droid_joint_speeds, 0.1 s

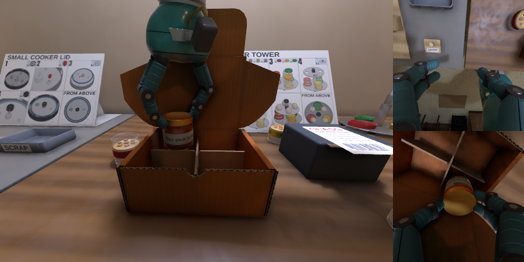R joints 106 35 -75 100 89 -83 -31, 444 42 113, 16 9 -98, -49 87 0, 45, tips 0 -31 145, 12 31 146, -12 32 146. L joints 99 101 -69 119 -69 95 -49, 365 359 204, 1 0 -100, -1 -100 0, 62, tips 0 40 145, 12 -39 146, -12 -39 147. Torso joints 467. Base. Head 2 21. Camera 200 3 176, 93 3 -36, 3 -100 0

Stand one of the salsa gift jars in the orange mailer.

[-0.11, -0.02, -0.07, 0.03, -0.13, 0.08, 0.03, 0.76, 0.000, 0.000, 0.000, 0.000, 0.000, 0.000, 0.000, 0.000, 0.000, 0.00, 0.01, 0.00, 0.01, 0.00, 0.00, 0.00, 0.51, 0.000, 0.000, 0.000, 0.000, 0.000, 0.000, 0.000, 0.000, 0.000, 0.000, 0.000, 0.000, 0.00, 0.00, 0.00]
